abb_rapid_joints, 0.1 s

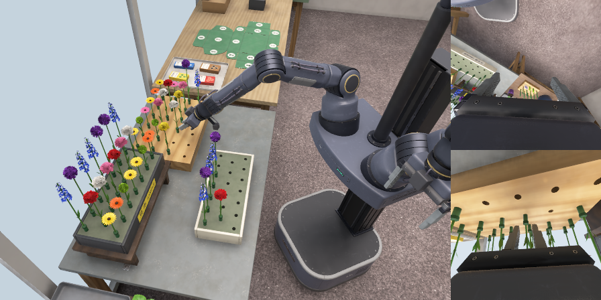R joints -5 68 -48 80 -40 -2 75, 635 -458 856, 51 -43 -74, 65 76 0, 26. L joints -26 -22 -25 101 -29 88 -1, 300 370 1234, 19 0 -98, 0 100 0, 110. Torso joints 577. Base. Camera 865 609 1914, -25 -61 -75, -93 37 1
T_ROB_R: MoveAbsJ [-5.1,68.0,-47.7,79.8,-39.9,-2.4,75.2], vmax, fine, tool0;
T_ROB_R: g_MoveTo 26.1;
T_ROB_L: MoveAbsJ [-26.4,-21.6,-24.8,100.5,-29.0,88.3,-1.5], vmax, fine, tool0;
T_ROB_L: g_MoveTo 110.0;
Set_torso [577.4];
Set_base [0.0,0.0,0.0];

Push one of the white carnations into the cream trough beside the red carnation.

T_ROB_R: MoveAbsJ [0.2,71.1,-44.2,72.5,-40.5,-0.3,74.2], vmax, fine, tool0;
Set_base [0.1,0.0,0.0];
